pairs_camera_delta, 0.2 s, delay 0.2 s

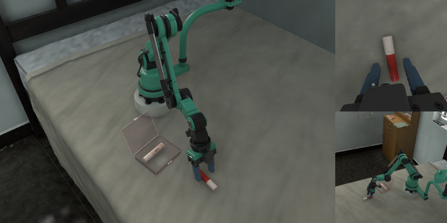R 107 177 916, 16 84 52, -81 42 -42, 40. Camera 800, -1 -72 -69

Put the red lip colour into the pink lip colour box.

position x=+1 y=+13 z=+10 grip=-28
